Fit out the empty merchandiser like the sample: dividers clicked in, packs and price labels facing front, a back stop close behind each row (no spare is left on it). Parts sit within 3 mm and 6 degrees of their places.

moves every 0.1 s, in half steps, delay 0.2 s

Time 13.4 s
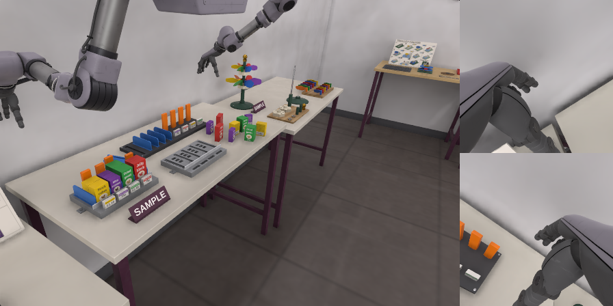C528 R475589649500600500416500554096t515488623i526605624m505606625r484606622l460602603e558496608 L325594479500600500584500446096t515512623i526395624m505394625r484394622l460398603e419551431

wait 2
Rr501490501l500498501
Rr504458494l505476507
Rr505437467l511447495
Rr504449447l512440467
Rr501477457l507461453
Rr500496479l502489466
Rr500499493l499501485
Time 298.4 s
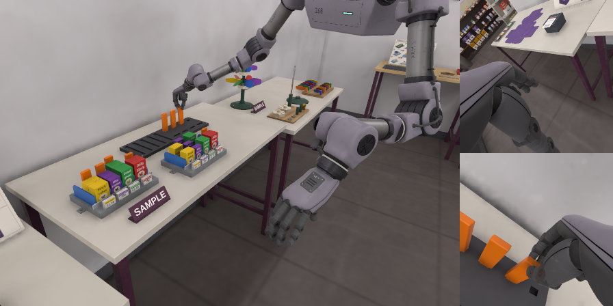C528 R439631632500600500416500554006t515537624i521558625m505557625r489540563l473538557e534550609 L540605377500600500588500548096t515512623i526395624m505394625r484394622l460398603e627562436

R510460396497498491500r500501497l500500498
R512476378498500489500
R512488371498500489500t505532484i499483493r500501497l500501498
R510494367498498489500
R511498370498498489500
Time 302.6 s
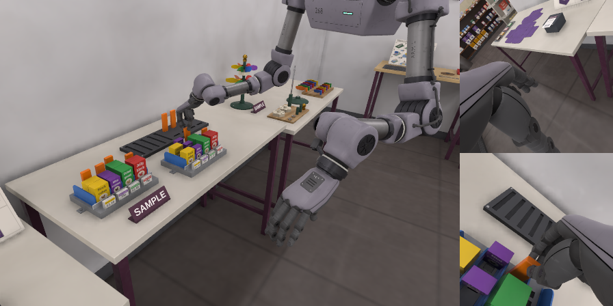C528 R458628554505600495414507551006t514537624i521558625m505557625r488543556l472540551e553567570 L541605377500600500588500548096t515512623i526395624m505394625r484394622l460398603e627562436

R506512494
R504510498
R501502498502500501500
hold
hold
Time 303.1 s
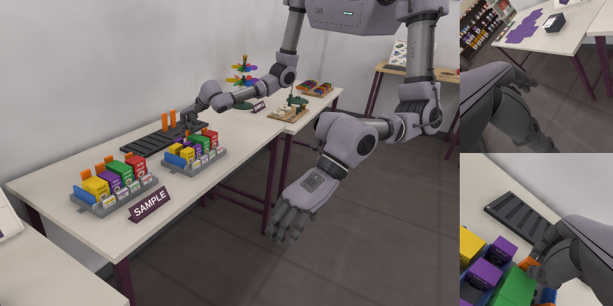C528 R461630553498600499414499551006t515537624i521558625m505557625r488543556l472540551e559568567 L540605377500600500588500548096t515512623i526395624m505394625r484394622l460398603e627562436

Rt504524490i499486495m500488494
Rt501508497i500495498m500496498
Rt500499500i500501500m500501500
hold
Ri500501500m500501500
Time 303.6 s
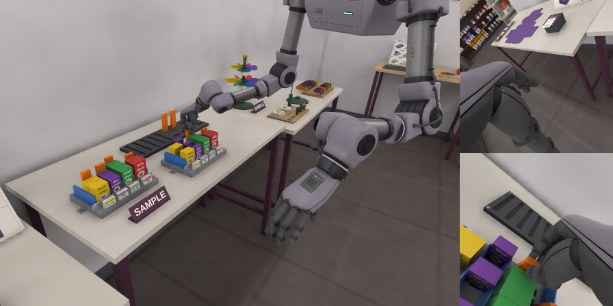C528 R461630553498600500414498551007t515536624i521559625m505558625r488543556l472540551e559568567 L540605377500600500588500548096t515512623i526395624m505394625r484394622l460398603e627562436

Rt500500499i500501500
Rt500498500i500503500m500503500
Rt500493500i501506500m500506500r500499503l500499502
Rr500498506l500499504
Rt500496500i500503500r500497507l500499504
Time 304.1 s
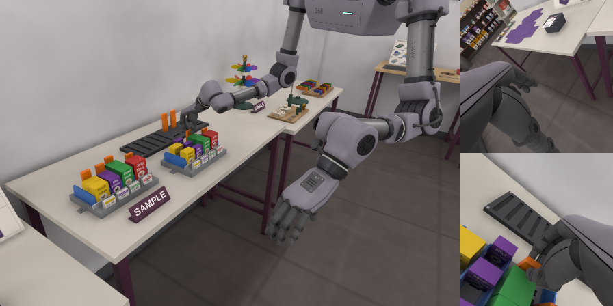C528 R461630553498600500414498551013t514533624i522562625m505561625r488543556l472540551e559568567 L540605377500600500588500548096t515512623i526395624m505394625r484394622l460398603e627562436

R500498500m500501500r500498506l500499505
R500482500r500499504l500499504
R497464508r500500503l500499504
R481456538
R465454573
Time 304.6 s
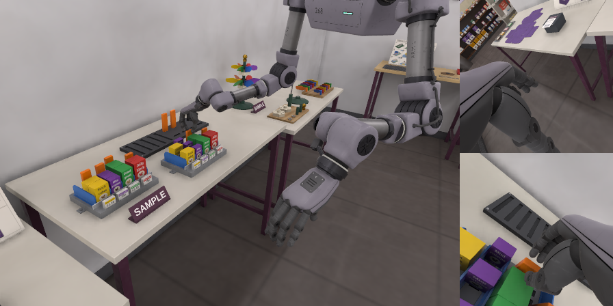C528 R461629553498600500414498551023t514528624i522566625m505566625r489540564l473538557e560568567 L540605377500600500588500548096t515512623i526395624m505394625r484394622l460398603e627562436

R455464600
R452478607499502497500
R449488611
R448492610500502500500
R451496612
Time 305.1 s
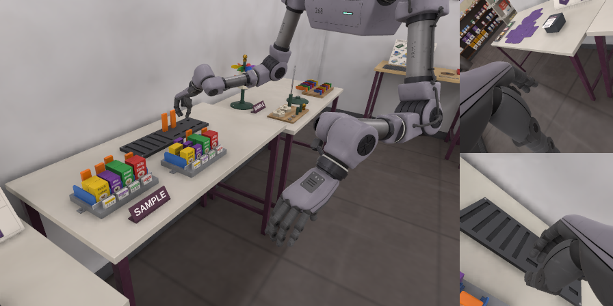C528 R451619575499600500414500552023t514528624i522566625m505566625r489540566l473538559e552565585 L541605378500600500588500548096t515512623i526395624m505394625r484394622l460398603e627562436

R451500612
R448504612501502498500
R448510610
R456524598
R464536582502502501500
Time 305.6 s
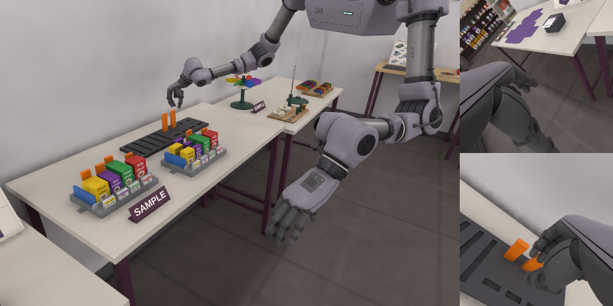C528 R437619605500600499415500553023t514528624i522566625m505566625r489540566l473538559e540555604 L540605378500600500588500548096t515512623i526395624m505394625r484394622l460398603e627562436

R480542547
R494542513
R502542497
R501536496
R499520497
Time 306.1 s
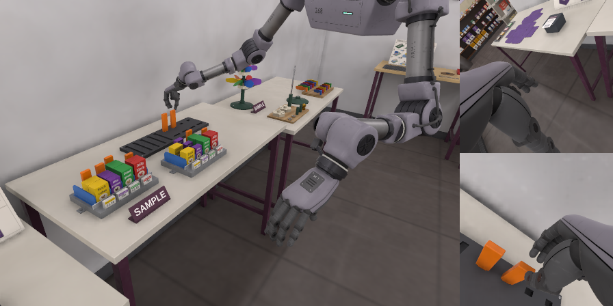C528 R431628619500600500416500553023t514528624i522566625m505566625r489540566l473538559e529551601 L541605378500600500588500548096t515512623i526395624m505394625r484394622l460398603e627562436

R501508498
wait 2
Ri500499500m500498500
Rt501504501i500495500m500495500
Rm500495500
Rt500504500i500495500m500495500
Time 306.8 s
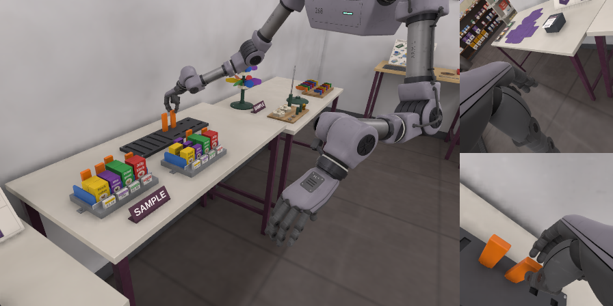C528 R431632619500600500416500554023t514528624i522566625m505566625r489540566l473538559e527552597 L540605377500600500588500548096t515512623i526395624m505394625r484394622l460398603e627562436

Rt500505500i500495500m500495500
Rt500505500i500495500m500495500
Rt500505500i500495500m500494500
Rt501507498i500497499m500497498
R500502500t502520492i499491496m500491495r500500498l500500498
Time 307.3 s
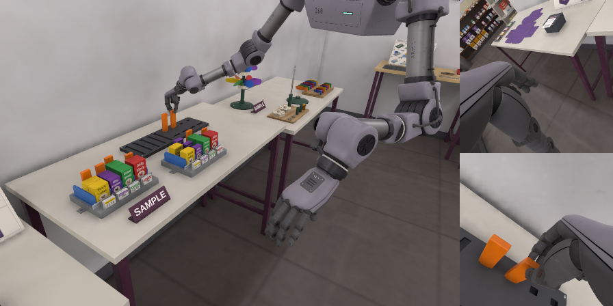C528 R431632619500600500416500554010t515533625i522559625m505558626r489540566l473538559e527552597 L540605377500600500588500548096t515512623i526395624m505394625r484394622l460398603e627562436

Rt504532485i499486494m500486492r500500497
R500496500t504534483i499483492m500484491l500500497
R499472502i499482492m500483490r500500497
R499448494m500483491r500500497l500500498
R504444459499500497500l500500498
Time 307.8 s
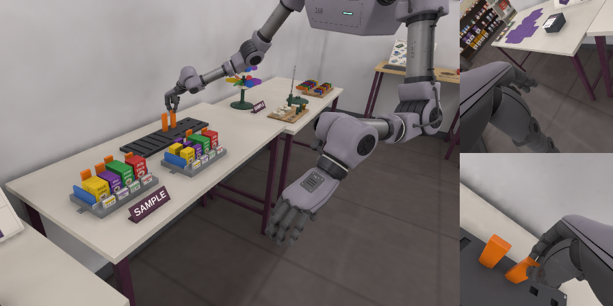C528 R431632619500600500416500554006t515536624i521558625m505557625r489540563l473538557e527552597 L540605377500600500588500548096t515512623i526395624m505394625r484394622l460398603e627562436

R508454416498498492500r500500497l500500498
R511470387498498489500
R510482379498500489500r500501497l500501498
R512492375498500489500
R511496372498498489500
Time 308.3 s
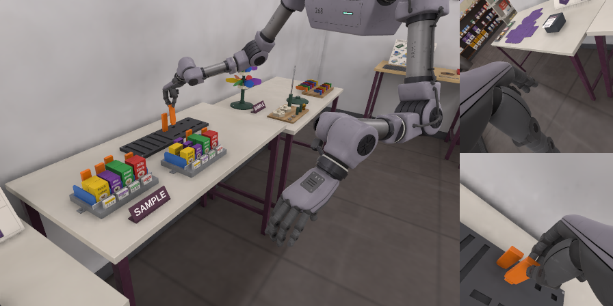C528 R432620607503600500415503553006t515536624i521557625m505557625r489540560l473538554e532554599 L541605377500600500588500548096t515512623i526395624m505394625r484394622l460398603e627562436

R511502372498498489500r500501498l500501498
R511506372496500488500
R510512374497500486500
R510518381499498487500
R509524405498498492500
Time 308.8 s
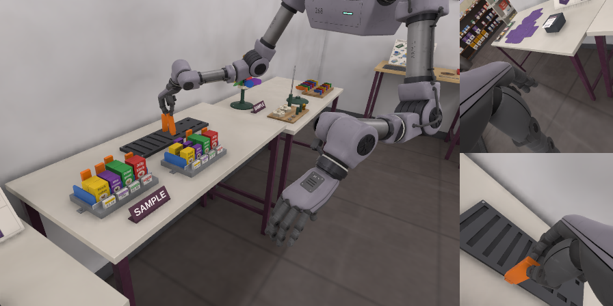C528 R436619570514599498416513553006t515536624i521557625m505557625r488542556l472540551e530560576 L540605377500600500588500548096t515512623i526395624m505394625r484394622l460398603e627562436

R508528438499500494500
R503520471499500497500
hold
R500502500
hold
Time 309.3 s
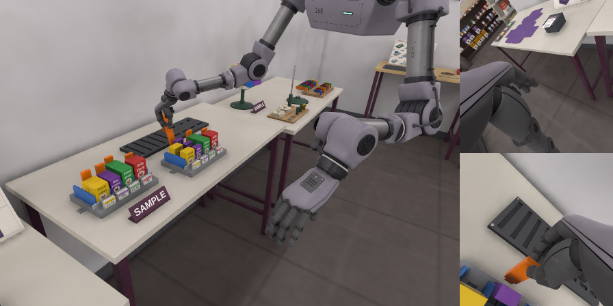C528 R438625549521598497417520552006t515537624i521557625m505557625r488542556l472540551e527559558 L541605377500600500588500548096t515512623i526395624m505394625r484394622l460398603e627562436

hold
hold
R508506496503498499500
R517510490
R526510483501498498500
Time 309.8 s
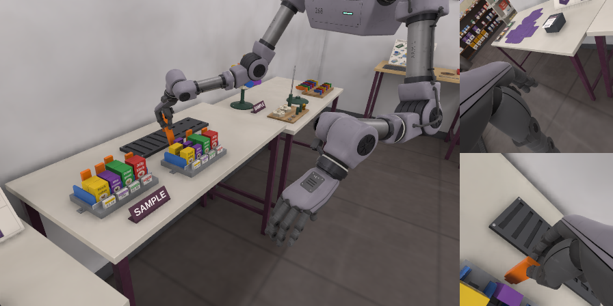C528 R438625549521598497417519552006t515537624i521557625m505557625r488542556l472540551e527559558 L540605378500600500588500548096t515512623i526395624m505394625r484394622l460398603e627562436

R528504483
R530502481
R528500483498500499500
R530500481
R529500481499500497500
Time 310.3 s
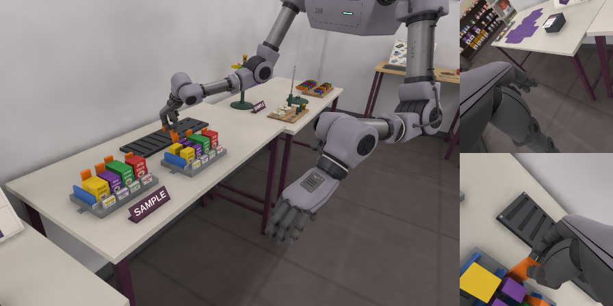C528 R445627544522598498416520551006t515536624i521557625m505557625r488542556l472540551e533561556 L540605377500600500588500548096t515512623i526395624m505394625r484394622l460398603e627562436

R528502483499500497500
R524500482
R516504491
R505508496
R498506496
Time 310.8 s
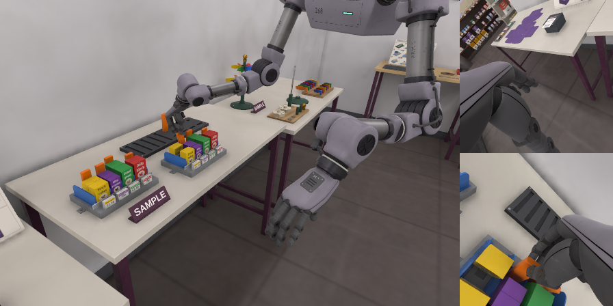C528 R452627540523597498416521551006t515536624i521557625m505557625r488542556l472540551e539563554 L540605377500600500588500548096t515512623i526395624m505394625r484394622l460398603e627562436

R498502496497500501500
R504500508490500508500
R511502519484500513500
R509502518489500512500
R503500507499500509500
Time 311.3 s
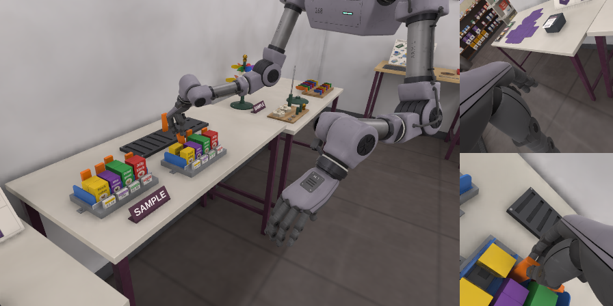C528 R452628540521598495416521550006t515536624i521558625m505557625r488542556l472540551e541564555 L540605377500600500588500548096t515512623i526395624m505394625r484394622l460398603e627562436

R510500492507500514500
R522502486513500521500
R524504485513500521500
R519506486510500517500
R513508492507500512500
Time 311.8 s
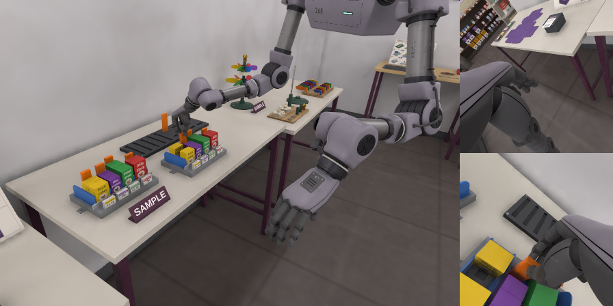C528 R456628540506600496414507550006t515537624i521558625m505557625r488542556l472540551e550567558 L541605377500600500588500548096t515512623i526395624m505394625r484394622l460398603e627562436

R508512496
R504508498501500503500
hold
hold
hold
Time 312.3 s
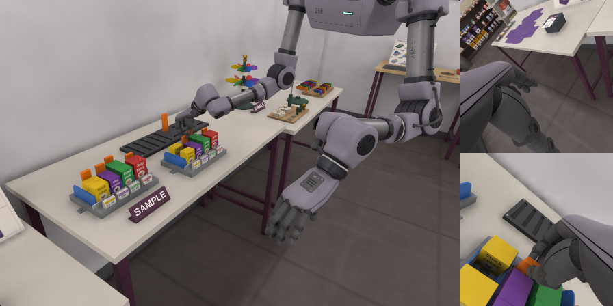C528 R458630539498600501413498550006t515537624i521557625m505557625r488542556l472540551e555567555 L540605378500600500588500548096t515512623i526395624m505394625r484394622l460398603e627562436

Rt504525489i499486494m500486493r500501500
Rt501509497i500495498m500495498
Rt500499500i500501500m500501500r500499500
Rr500499500
Ri500501500m500501500
Rt500500499i500501500m500501500
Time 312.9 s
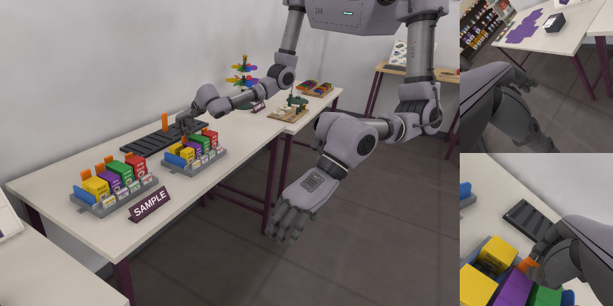C528 R458630539498600501413498550009t515534624i521559625m505558626r488542556l472540551e555567555 L540605377500600500588500548096t515512623i526395624m505394625r484394622l460398603e627562436

Rt500498500i500503500m500503500
Rt500494500i501507500m500507500r500499503l500499502
Rt500494500r500499505l500499504
Ri500503500r500499508l500499505
Rt500499500l500499505
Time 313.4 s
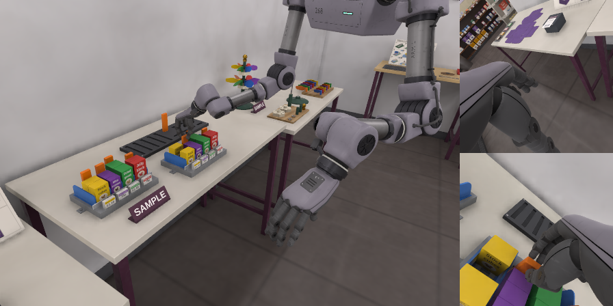C528 R458630539498600501413498550018t515531624i522564625m505563626r488541557l472539552e555567555 L540605377500600500588500548096t515512623i526395624m505394625r484394622l460398603e627562436

Rr500500505l500499504
R500498500l500499503
R500482500
R496464507l500500501
R479454539
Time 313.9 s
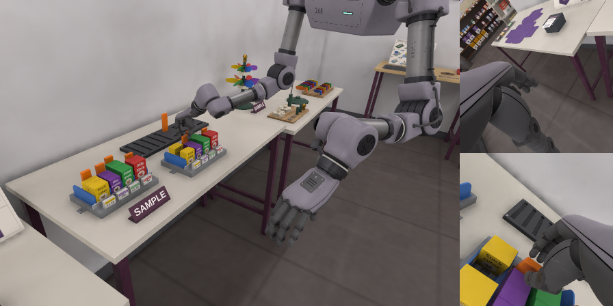C528 R458630539498600501413498550023t514528624i522566625m505566626r489540565l473538558e555567555 L540605377500600500588500548096t515512623i526395624m505394625r484394622l460398603e627562436

R461454575501502498500
R446464601
R442478608500502500500
R441486612500502500500
R439492616
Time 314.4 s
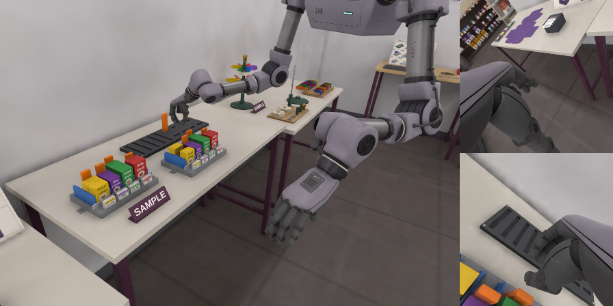C528 R449619555499600501414499551023t514528624i522565625m505566626r489541566l473538559e550567566 L540605377500600500588500548096t515512623i526395624m505394625r484394622l460398603e627562436

R440496611500502500500
R442500611500504500500
R439504616
R439510611500502500500
R446524601
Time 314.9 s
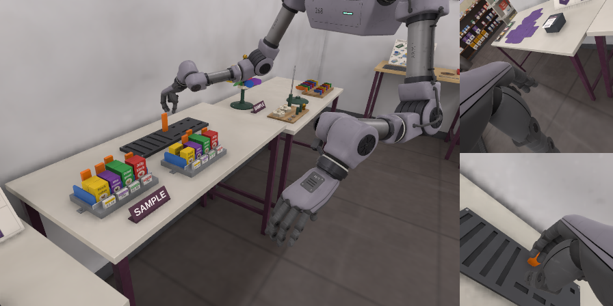C528 R435618582499600500415499552023t514528624i522565625m505566626r489541566l473538559e536560587 L541605377500600500588500548096t515512623i526395624m505394625r484394622l460398603e627562436

R457536582500502500500
R478544548
R492542516
R501542498
R501536496
